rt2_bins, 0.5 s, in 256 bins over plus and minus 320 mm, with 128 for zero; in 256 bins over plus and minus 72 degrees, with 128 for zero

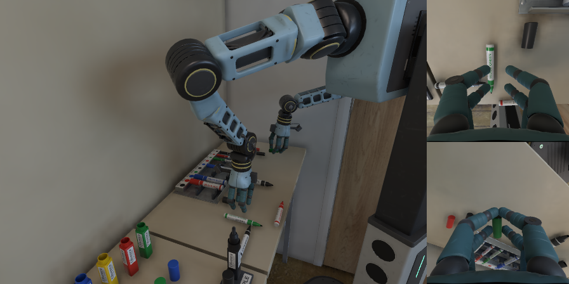R 455 -54 66, 12 11 -99, -93 37 -7, 0, tips 18 -5 130, 19 8 130, -19 14 131, -19 -16 131. L 227 314 61, 1 0 -100, 56 -83 1, 24, tips 18 20 131, 19 -20 131, -19 -21 131, -19 20 131. Base. Camera -323 719 576, 80 -45 -40, -51 -86 -4

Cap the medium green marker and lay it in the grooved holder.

0 128 128 128 128 128 128 255 128 128 128 128 128 128 128 128 128 128 128 128 128 128 126 128 128 128 200 128 128 128 128 128 128 128 128 128 128 128 128 128 128 128
